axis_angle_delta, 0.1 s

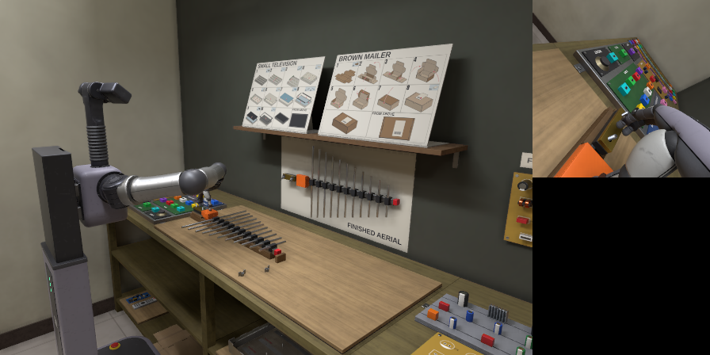R 445 -78 87, 1 2 -100, -1 100 2, 63, tips 12 0 104, 20 76 105, 5 76 105, -8 34 56. Base. Camera -315 -1461 572, 61 76 -22, 78 -62 0

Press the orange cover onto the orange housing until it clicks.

position: 0.0 -0.2 -1.3; rotation: 0.89 0.44 0.10 1.6; gripper: 5.9; thumb: 0.1 0.5 0.1; index: 0.0 0.0 0.0; middle: 0.0 0.0 0.0; ring: 0.0 0.0 0.0
base: 0.0 0.0 0.0
